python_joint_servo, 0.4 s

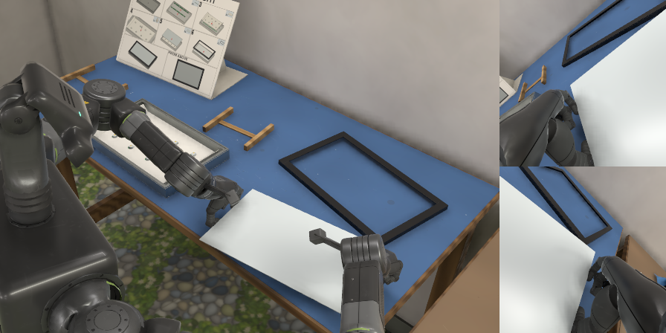R joints 88 49 -90 94 -116 51 -148, 593 -206 19, 0 0 -100, 94 35 0, 30, tips 14 16 107, 16 78 108, 6 44 73, -10 41 65, -21 40 59. L joints 88 38 -94 122 43 -96 105, 462 136 19, 0 1 -100, -93 -36 0, 30, tips 14 -16 107, 16 -78 108, 7 -43 73, -10 -41 65, -21 -39 59. Torso joints 213. Base. Camera -58 -711 971, 45 64 -63, 82 -57 0
right.servo_j([1.529, 0.849, -1.563, 1.634, -2.017, 0.893, -2.579])
right.gripper.move(0.030)
right.move_thumb(0.014, 0.016, 0.107)
right.move_index(0.016, 0.078, 0.108)
right.move_middle(0.006, 0.044, 0.073)
right.move_ring(-0.010, 0.041, 0.065)
right.move_little(-0.021, 0.040, 0.059)
left.servo_j([1.529, 0.668, -1.645, 2.136, 0.745, -1.677, 1.838])
left.gripper.move(0.030)
left.move_thumb(0.014, -0.016, 0.107)
left.move_index(0.016, -0.078, 0.108)
left.move_middle(0.007, -0.043, 0.073)
left.move_ring(-0.010, -0.041, 0.065)
left.move_little(-0.021, -0.039, 0.059)
torso.move(0.213)
base.move(0.000, 0.000, 0.000)

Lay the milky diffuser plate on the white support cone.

right.servo_j([1.591, 0.795, -1.545, 1.769, -2.148, 1.107, -2.223])
right.gripper.move(0.026)
right.move_thumb(0.016, 0.018, 0.107)
right.move_index(0.016, 0.076, 0.107)
right.move_middle(0.006, 0.044, 0.071)
right.move_ring(-0.010, 0.041, 0.063)
right.move_little(-0.021, 0.040, 0.057)
left.servo_j([1.621, 0.843, -1.606, 2.050, 0.839, -1.414, 1.456])
left.gripper.move(0.028)
left.move_thumb(0.016, -0.016, 0.107)
left.move_index(0.016, -0.077, 0.108)
left.move_middle(0.007, -0.043, 0.071)
left.move_ring(-0.010, -0.041, 0.064)
left.move_little(-0.021, -0.039, 0.057)
